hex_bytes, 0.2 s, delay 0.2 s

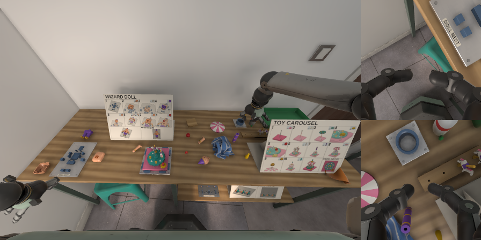R 428 544 528, 18 96 22, 91 -8 -41, 18, tips 0 -19 145, 23 103 129, 0 17 147, -23 99 133. L -597 605 141, -36 89 26, 58 -1 82, 20, tips 0 20 129, 23 -103 129, 0 -18 130, -23 -103 129. Base. Head 0 46. Camera 677, 0 72 69, 100 0 0

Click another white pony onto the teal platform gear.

81B9DA85C7AD7A2930DAD800800800800800800800800800800800800800800800800800800D62800800800800800800800800800800800800800800800800800
